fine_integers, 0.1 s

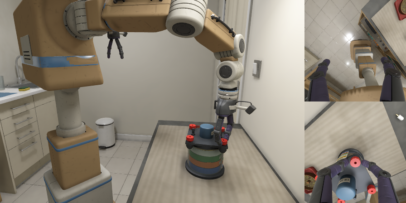R 331 -576 169, 0 1 -100, -100 -6 0, 30, tips 0 -24 147, 0 23 147. L 327 117 444, 0 0 -100, 0 -100 0, 126, tips 0 75 146, 0 -74 147. Base. Camera -247 -875 467, 63 73 -25, 76 -65 -2
33105,-57589,16905,-22847,21504,120,3017,0,-2386,14657,0,2291,14681,32699,11714,44382,-31408,-14,46,12610,0,7456,14602,0,-7400,14657,0,0,0

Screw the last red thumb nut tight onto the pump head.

33184,-57610,16887,-27504,15078,23,2997,0,-2318,14652,0,2303,14677,32684,11709,44382,-31413,-11,47,12610,0,7456,14602,0,-7400,14657,-5,-4,-1
